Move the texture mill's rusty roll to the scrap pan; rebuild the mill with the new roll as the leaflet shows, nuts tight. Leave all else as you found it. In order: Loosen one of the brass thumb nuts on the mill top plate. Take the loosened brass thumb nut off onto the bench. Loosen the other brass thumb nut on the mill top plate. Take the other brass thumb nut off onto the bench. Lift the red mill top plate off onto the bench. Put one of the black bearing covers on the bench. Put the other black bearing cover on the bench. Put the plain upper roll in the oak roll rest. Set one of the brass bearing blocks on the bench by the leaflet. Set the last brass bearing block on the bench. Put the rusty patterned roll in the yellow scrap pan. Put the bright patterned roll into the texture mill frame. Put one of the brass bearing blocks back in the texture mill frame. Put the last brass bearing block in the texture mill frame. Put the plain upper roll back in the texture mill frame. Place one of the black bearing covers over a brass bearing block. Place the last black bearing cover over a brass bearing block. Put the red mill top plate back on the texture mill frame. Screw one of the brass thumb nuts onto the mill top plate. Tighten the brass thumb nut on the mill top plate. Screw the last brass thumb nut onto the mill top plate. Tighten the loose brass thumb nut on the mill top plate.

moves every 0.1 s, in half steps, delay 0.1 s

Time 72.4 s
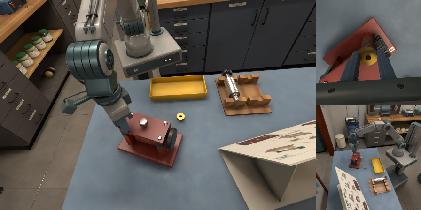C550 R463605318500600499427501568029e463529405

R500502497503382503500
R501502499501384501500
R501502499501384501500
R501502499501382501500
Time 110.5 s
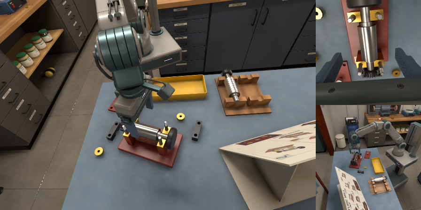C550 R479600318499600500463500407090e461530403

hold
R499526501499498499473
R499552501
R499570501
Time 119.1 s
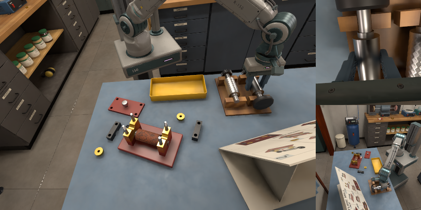C550 R579628366501600499400501500039e514540420

hold
R499498501500500500525
hold
hold
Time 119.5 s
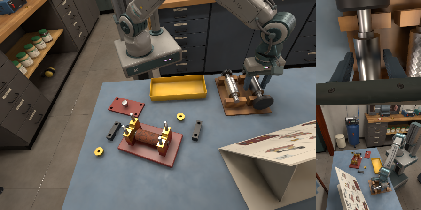C550 R579627366502600499400502500064e514540420

hold
hold
hold
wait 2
R500502500501500501500
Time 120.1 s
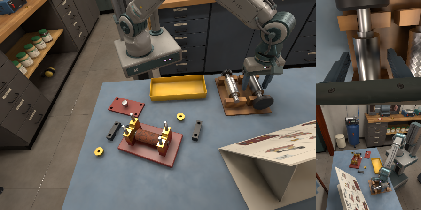C550 R579628366502600499400502500064e514540420

R500502500503498503500
hold
hold
hold
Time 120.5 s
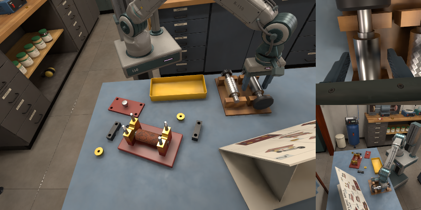C550 R579628366501600500400501499064e515541420

R499476499
R499448499
R496420499
R490412496500498500500
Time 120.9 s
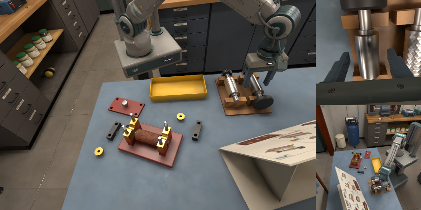C550 R578619366501600500400501499064e513538421

R477410486500492500500
R460416475500484500500
R439434463501476501500
R423456453500470503500
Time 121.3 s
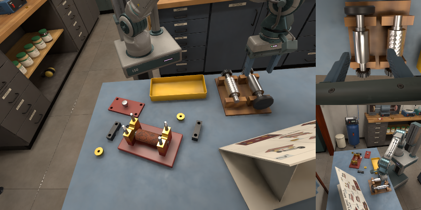C550 R571603361501600500401501489064e507533421

R412478447500466503500
R406490445500464500500
R403498442500462500500
R405500440500462500500
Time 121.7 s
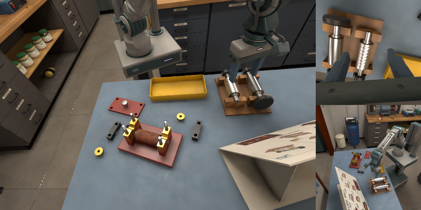C550 R552600350501600500406501465064e496529417

R405500443501462501500
R405500443501462501500
R405500443499462501500
R405502440499462501500
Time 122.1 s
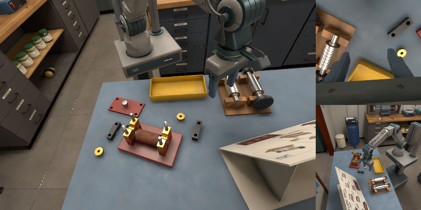C550 R533600338501600500419501441064e487529412

R403500442499462501500
R406500442501464501500
R405500443500464500500
R406502442500462500500
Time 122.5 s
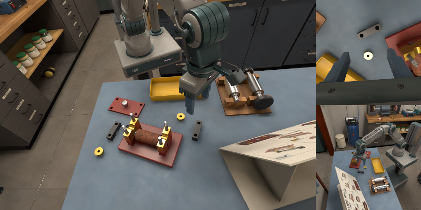C550 R514600326501600500437501422064e478531406

R405500443499462501500
R410500446500464503500
R425500454500470500500
R443502464500478500500
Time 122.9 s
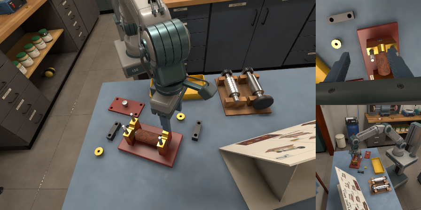C550 R496600315501600500458500409064e470536399

R469500481500488500500
R489498494
hold
R500500500499500501500
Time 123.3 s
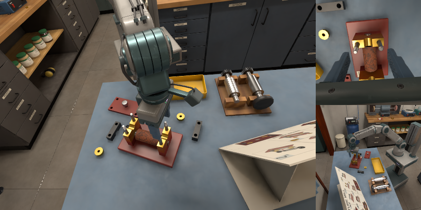C550 R492600313501600500463501407064e468537398

hold
hold
R500520500500500500526
R500542500
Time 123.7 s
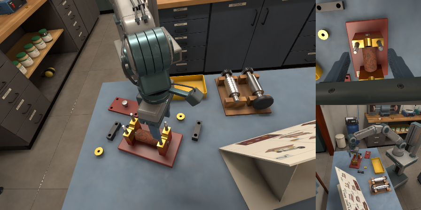C550 R492601313500600500464500407069e468537398

R500560500
R500562500
R500562500
R500556500
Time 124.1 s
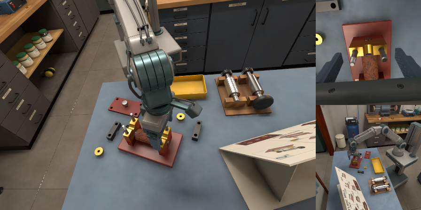C550 R492613313500600500464500407090e468539396

R501546501
R501532501
R500518500
hold
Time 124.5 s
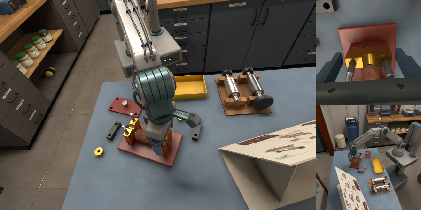C550 R492621313500600500464500407090e468540395

hold
hold
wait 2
R500500500500500500475
hold
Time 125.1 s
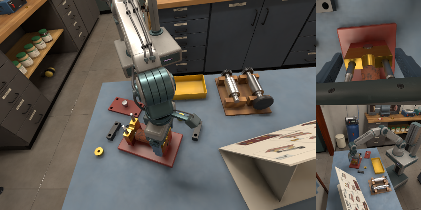C550 R492621313500600500463500407078e468540395

hold
hold
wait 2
R500476500500500500490
R500450500
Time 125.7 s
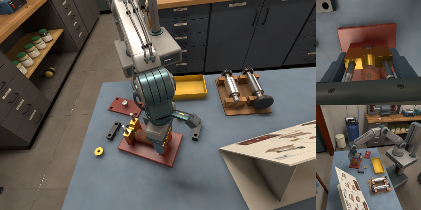C550 R492620313500600500463500407072e468540395

R500428500
R501424501
R500426500
R504428501
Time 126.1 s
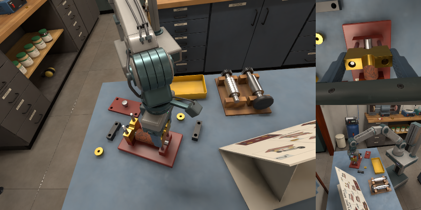C550 R492606313500600500464500407071e468538397

R517438505
R538456512
R562494522
R581528529
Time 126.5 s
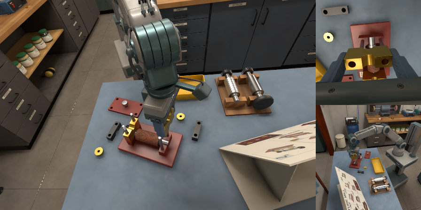C550 R499598315500600500464500407071e472536399

R589552531
R592558531
R588562530
R585562530
